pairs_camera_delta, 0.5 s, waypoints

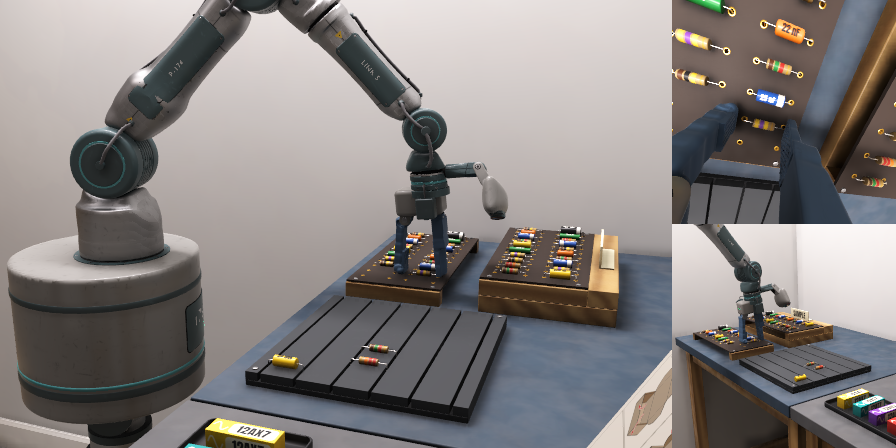R 181 80 1260, 12 98 18, 92 -4 -38, 56. Camera 394, -1 -97 -23

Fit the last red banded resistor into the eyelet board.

position x=-22 y=-25 z=-78 rotation rx=+0.0 ry=+0.0 rz=-0.1 grip=+4
